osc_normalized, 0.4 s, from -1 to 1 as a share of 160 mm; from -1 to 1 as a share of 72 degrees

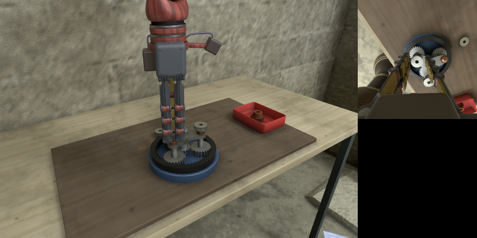R 568 -61 125, 1 0 -100, 56 -83 0, 37. Base. Camera 349 308 367, 43 -78 -46, -88 -47 -3

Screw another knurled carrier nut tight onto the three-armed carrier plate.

[0.000, 0.000, -0.003, -0.005, 0.002, 0.649, 0.44, 0.000, 0.000, 0.000]
